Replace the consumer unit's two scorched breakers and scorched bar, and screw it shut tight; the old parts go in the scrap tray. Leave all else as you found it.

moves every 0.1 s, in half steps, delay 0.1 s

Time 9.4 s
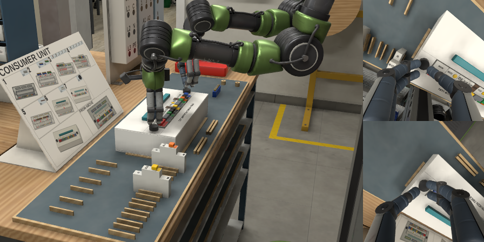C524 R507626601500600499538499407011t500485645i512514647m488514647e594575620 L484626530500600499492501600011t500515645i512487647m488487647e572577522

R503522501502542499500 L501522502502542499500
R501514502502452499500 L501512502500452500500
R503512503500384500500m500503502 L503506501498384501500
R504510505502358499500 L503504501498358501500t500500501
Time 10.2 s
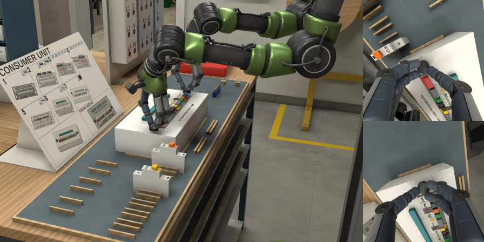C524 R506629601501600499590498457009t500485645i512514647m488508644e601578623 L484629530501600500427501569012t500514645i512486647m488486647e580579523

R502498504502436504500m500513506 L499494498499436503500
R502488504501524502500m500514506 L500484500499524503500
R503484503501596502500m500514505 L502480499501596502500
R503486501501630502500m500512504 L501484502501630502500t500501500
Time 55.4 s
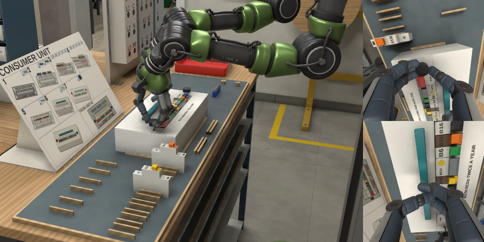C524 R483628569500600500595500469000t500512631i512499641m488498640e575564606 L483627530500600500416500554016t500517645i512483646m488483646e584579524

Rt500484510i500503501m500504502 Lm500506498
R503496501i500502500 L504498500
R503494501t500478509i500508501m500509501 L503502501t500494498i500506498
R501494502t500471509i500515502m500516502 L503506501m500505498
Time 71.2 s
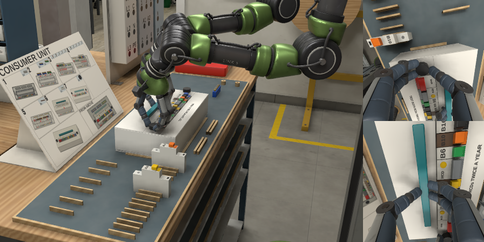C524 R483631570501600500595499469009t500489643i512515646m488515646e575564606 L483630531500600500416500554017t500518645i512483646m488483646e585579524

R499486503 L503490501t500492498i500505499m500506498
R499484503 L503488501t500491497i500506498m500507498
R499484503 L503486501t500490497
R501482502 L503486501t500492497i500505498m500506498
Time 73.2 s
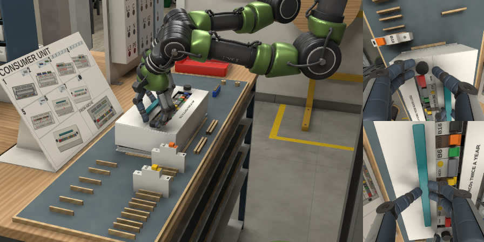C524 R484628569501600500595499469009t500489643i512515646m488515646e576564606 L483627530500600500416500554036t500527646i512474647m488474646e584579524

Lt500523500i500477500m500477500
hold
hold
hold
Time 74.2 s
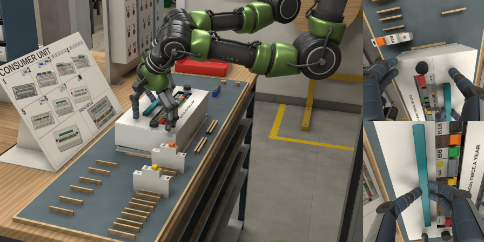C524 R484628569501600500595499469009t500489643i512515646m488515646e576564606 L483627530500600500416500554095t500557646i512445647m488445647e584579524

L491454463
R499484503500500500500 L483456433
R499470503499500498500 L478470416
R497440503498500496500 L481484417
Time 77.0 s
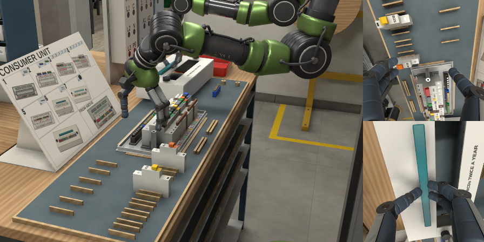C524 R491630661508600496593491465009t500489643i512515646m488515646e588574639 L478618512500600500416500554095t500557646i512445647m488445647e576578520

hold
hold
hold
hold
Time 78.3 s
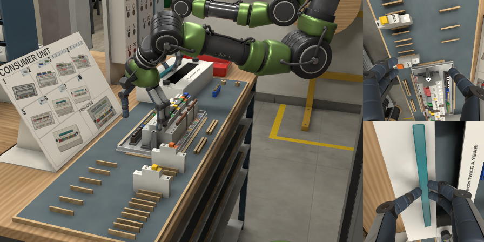C524 R491632661508600496593491464009t500489643i512515646m488515646e588574639 L479618513500600500417500555095t500557646i512445647m488445647e577578520

R503492501t500498500i500502500m500502500 L550492594500534500500
R504482500t500497500i500503500m500503500 L564492621500544500500
R504468500t500496500i500504500m500504500 L572492637500548500500
R506442500t500485501i500513500m500513500 L575492644500552500500
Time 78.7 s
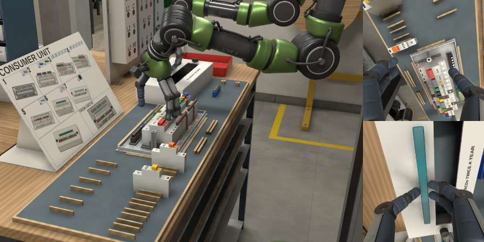C524 R491631661508600497593491464015t500486644i512518646m488517647e588574639 L487617529500600499430501572095t500557646i512445647m488445647e583579523

R513418501500502500500t500477502i500520500m500520500 L576494646502552499500
R545414503501510502500t500471501i500526500m500526500 L572496647502554499500
R580426505503520501500t500470501i500528500m500528500 L572498647502554499500
R613452507503530503500t500473500i500526500m500526500 L569500649502554499500
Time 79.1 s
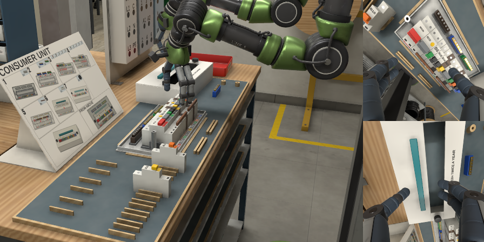C524 R495618661507600497592492461061t500461646i512539647m488539647e590574639 L500616555500600499457501590095t500557646i512445647m488445647e590580525

R630474506504540505500 L569502649502552499500
R639492507504544505500m500510499 L566504652502552499500
R638498508504546505500 L562508654502554499500
R631500508505544502500 L558512654502554499500
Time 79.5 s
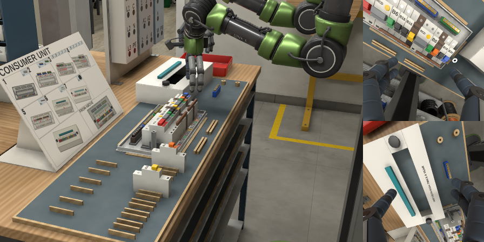C524 R517613663503600498581496441104t500439646i512560647m488560647e608579635 L511617581499600498487501599095t500557646i512445647m488445647e590580527

R618500507505540502500 L553514653502552499500
R591500505503530503500 L549516644502550499500
R562500502503520501500 L544514631502544499500
R533500501 L533512601502534499500
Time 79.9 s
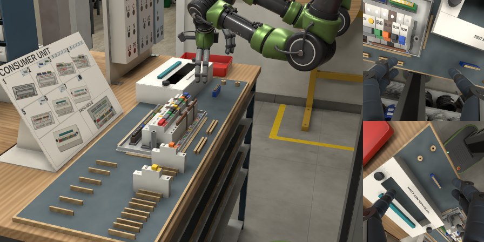C524 R536613664500600500566500425105t500439646i512560647m488561646e627580630 L521620608499600498519502598095t500557646i512445647m488445647e584579535

L522506569502524499500
L511504537
L505500513
hold
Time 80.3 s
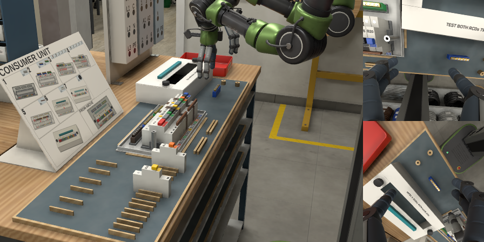C524 R538613664500600500564500423105t500439646i512560647m488561646e630580630 L524621620499600499532502595095t500557646i512445647m488445647e579577542

hold
hold
L502498499
hold
hold
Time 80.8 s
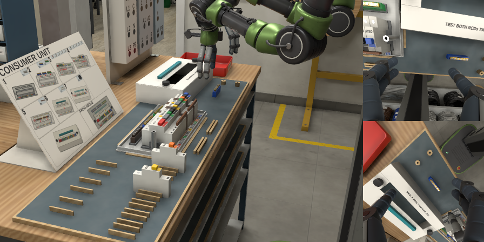C524 R538613664501600500564500423105t500439646i512560647m488561646e630580630 L524621620499600499532501595095t500557646i512445647m488445647e579577542

R501500497
hold
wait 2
B501503501
B502513505
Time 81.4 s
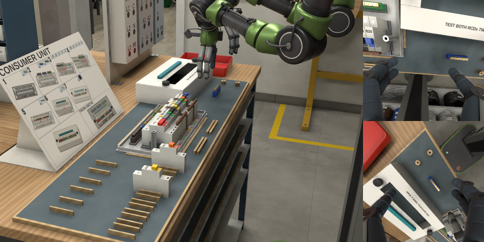C524 R538613664501600500564500423105t500439646i512560647m488561646e630580630 L524621620499600499532501595095t500557646i512445647m488445647e579577542

B504527511
B506540517
B508551521
B509558523
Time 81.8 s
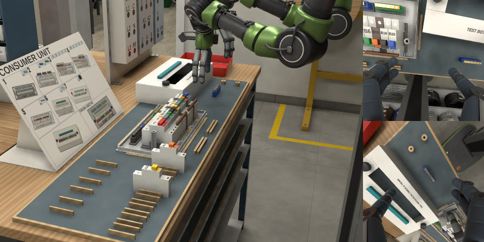C524 R531614650500600500566499425105t500438646i512560647m488561646e625580620 L518621605499600499528501596095t500557646i512445647m488445647e577577531

B510561524
B509560525
B508555523
B507547519
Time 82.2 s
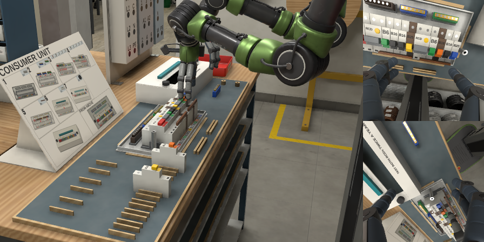C524 R515613616501600500572500430105t500438646i512560647m488561646e612580596 L506621570499600499521501598095t500557646i512445647m488445647e571577504

B506536515
B503523510
hold
hold
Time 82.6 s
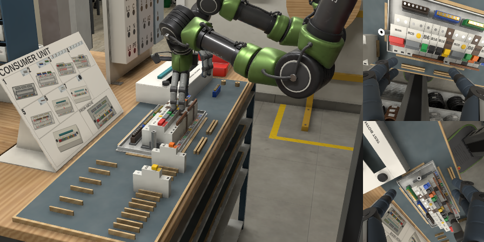C524 R509613598501600501574500433105t500438646i512560647m488561646e606580580 L502621552499600500518500598095t500557646i512445647m488445647e568577486

hold
hold
hold
hold
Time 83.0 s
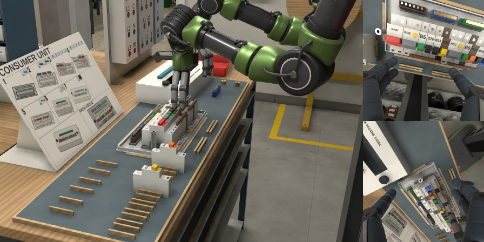C524 R510614601500600500574500433105t500438646i512560647m488561646e606580580 L503621555499600499518501598095t500557646i512445647m488445647e568577486

hold
hold
hold
hold
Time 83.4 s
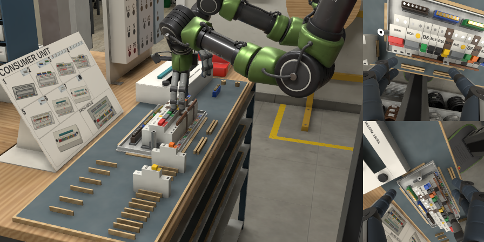C524 R509613600501600500574500433105t500438646i512560647m488561646e606580579 L502621553499600499518501598095t500557646i512445647m488445647e568577486

hold
hold
L501500498
L504510499
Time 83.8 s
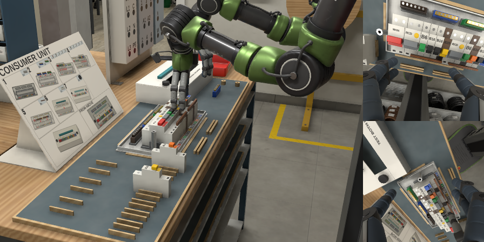C524 R510613600501600500574500433105t500438646i512560647m488561646e606580579 L502621554499600499518501598095t500557646i512445647m488445647e568577486

L506522500500502500500
L509544502
L509558504
L507556502500502500500
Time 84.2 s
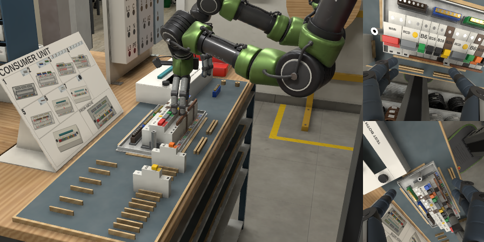C524 R510613600501600500574500433105t500438646i512560647m488561646e606580579 L503626554499600499518501598095t500557646i512445647m488445647e569577486

L504544501
L503532497
L501522498502500500500
L504514499
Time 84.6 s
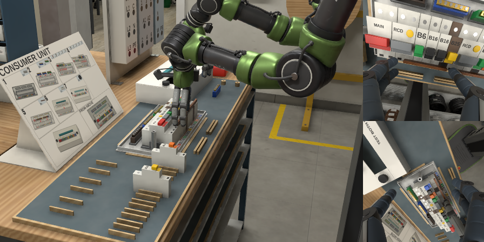C524 R510613600501600500574500433105t500438646i512560647m488561646e606580579 L503634555499600499519501598095t500557646i512445647m488445647e569577486

L502506501
L503502503
L502500501
hold
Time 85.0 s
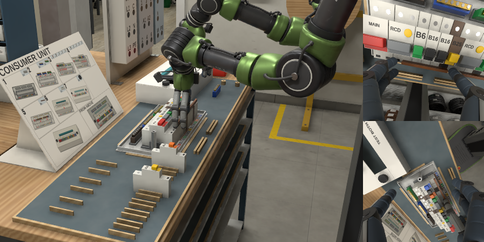C524 R510613600501600500574500433105t500438646i512560647m488561646e606580579 L504635555500600499519501598096t500557646i512443647m488445647e569577486

Li500501500
hold
Lt500495500
Lt500491499i500518499
Lt500487498
Lt500488498
Lt500493500
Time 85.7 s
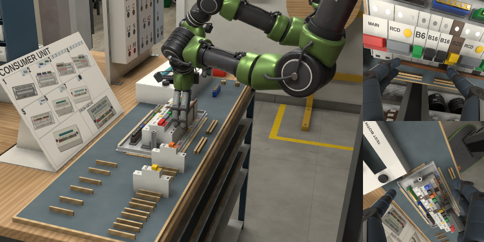C524 R510613600501600500574500433105t500438646i512560647m488561646e606580579 L504635555500600499519501598086t500551644i512451646m488445647e569577486

Lt500494502
Lt500496503
Lt500497504
hold
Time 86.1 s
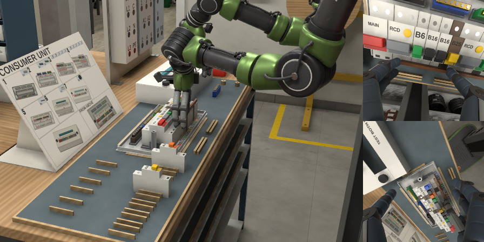C524 R510613600501600500574500433105t500438646i512560647m488561646e606580579 L504635555500600500519500598086t500551646i512451646m488445647e569577486

Lt500498502
hold
hold
L502494500
L502482500
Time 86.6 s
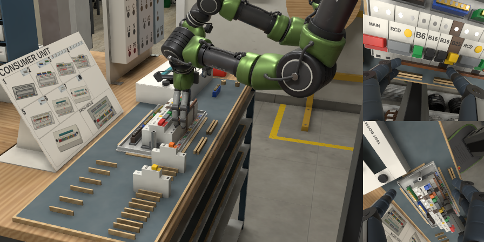C524 R510613600501600500574500433105t500438646i512560647m488561646e606580579 L503635555500600500519500598087t500553648i512452646m488445647e569577485

L502462500
L501440498t500497500i500508500
L498410484t500498499
R501498496 L493392465498498500500
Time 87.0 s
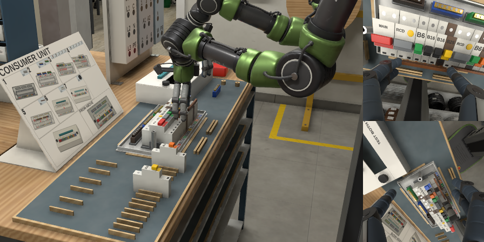C524 R510613600501600500574500433105t500438646i512560647m488561646e606580579 L503628555500600500519500598088t500554648i512453646m488445647e569577485

R496502483500496500500 L480406422498490500500i500507500
R486508460500490500500 L469438384500482500500t500497499i500506500
R468516423500480500500 L461470355500478498500
R453524388500470500500 L457486346500478498500
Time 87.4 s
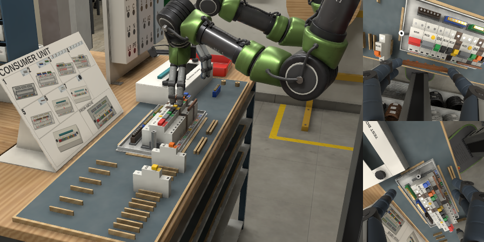C524 R508614596501600500577500436105t500438646i512560647m488561646e605580580 L499613541499600500513500599089t500555646i512454646m488445647e570578482

R443528366500466500500 L458494343498478500500
R443530364498464500500 L456496342498476500500
R456524390498472500500 L458498343498476500500
R470516423498480500500 L456496344498476500500
